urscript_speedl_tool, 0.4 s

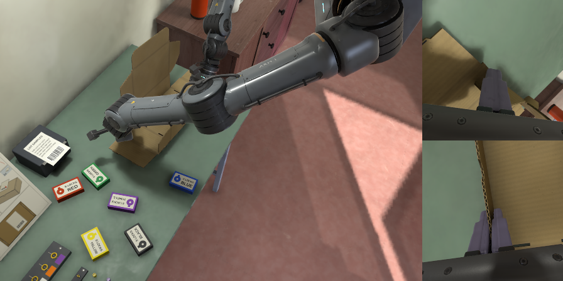R 56 999 849, -22 82 -52, -87 8 49, 7. L -182 979 712, -8 84 54, -24 -55 80, 0. Base. Camera 1830, 9 82 57, 99 -11 0

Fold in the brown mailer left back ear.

speedl(in_tool([0.000, 0.000, 0.000, 0.00, 0.00, 0.00]), a=5) # right
rq_move(255) # right
speedl(in_tool([-0.149, -0.009, 0.028, 0.00, 0.00, 0.00]), a=5) # left
rq_move(255) # left
set_base([0.000, 0.000, 0.000])
